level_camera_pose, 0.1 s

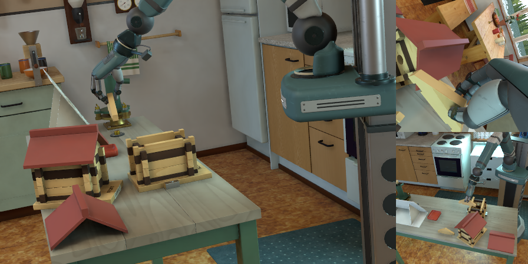R -282 298 1698, -5 94 35, -96 5 -26, 11, tips 15 34 124, 24 61 125, 6 60 125. Base. Camera 550, -3 24 97, 99 11 0
R429575674495594535404505474011t500500500i500500500m500500500 B500500500

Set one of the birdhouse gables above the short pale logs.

R440577667495594534404505471000t501511496i499494498m500494497
